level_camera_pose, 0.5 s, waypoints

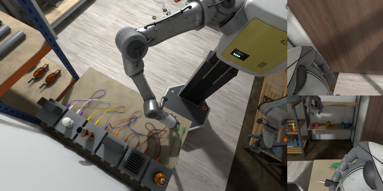R 257 864 224, 39 85 36, 67 1 -75, 0, tips 18 40 122, 20 61 123, 7 48 68, -11 46 60. L 711 873 77, -21 98 -2, -11 0 99, 13, tips 16 -30 122, 18 -71 124, 7 -47 80, -11 -43 71. Base. Camera 1720, 7 92 39, 100 -8 0
R564716306539585536567501425000t500500500i500500500m500500500r500500500 L678718269479598498489500599013t500500500i500500500m500500500r500500500 B500500500

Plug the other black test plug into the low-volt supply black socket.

R557707299552585508516500401000t502521491i503480488r500499501 L678718270479598498489500599013
